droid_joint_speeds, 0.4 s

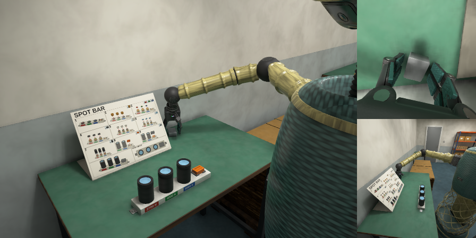R joints 99 58 65 90 -99 -71 -96, 822 -490 831, 14 -18 -97, 77 64 0, 66. Torso joints 618. Base. Camera 111 634 1496, 47 -78 -41, -86 -51 0

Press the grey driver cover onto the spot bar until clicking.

[-0.01, 0.00, -0.01, -0.01, 0.00, 0.02, 0.00, 0.41, -0.001, 0.000, 0.000, 0.000]
